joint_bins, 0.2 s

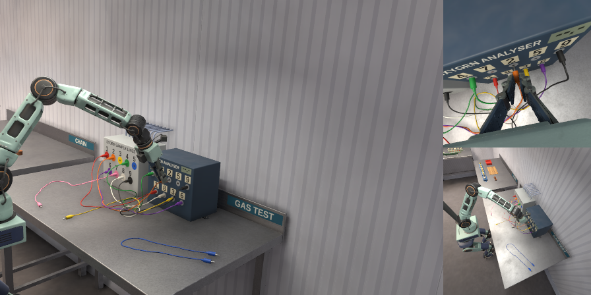R joints -12 32 -49 94 53 46 -57, 634 -207 168, 50 -2 -87, -4 -100 0, 12. Torso joints 297. Base. Camera -485 -1447 741, 75 62 -24, 65 -76 8

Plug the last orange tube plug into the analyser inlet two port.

131 135 130 118 128 132 133 0 128 128 128 128
